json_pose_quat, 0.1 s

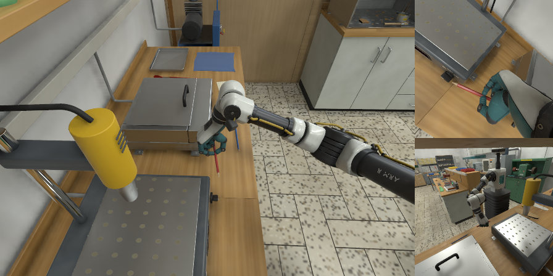R 443 -539 128, -27 8 -96, 96 12 -26, 0, tips 18 36 106, 19 53 108, 7 45 63, -10 42 56, -22 41 51. Camera 432 -49 718, 5 -69 -72, -100 -5 -2
{"arm": {"position": [0.443, -0.539, 0.128], "rotation": [0.130, -0.662, -0.735, 0.060], "gripper": 0.000, "thumb": [0.018, 0.036, 0.106], "index": [0.019, 0.053, 0.108], "middle": [0.007, 0.045, 0.063], "ring": [-0.010, 0.042, 0.056], "little": [-0.022, 0.041, 0.051]}}

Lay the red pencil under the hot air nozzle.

{"arm": {"position": [0.464, -0.523, 0.149], "rotation": [0.085, -0.712, -0.695, 0.055], "thumb": [0.019, 0.043, 0.103], "index": [0.021, 0.046, 0.104], "ring": [-0.010, 0.044, 0.056], "little": [-0.021, 0.041, 0.051]}}
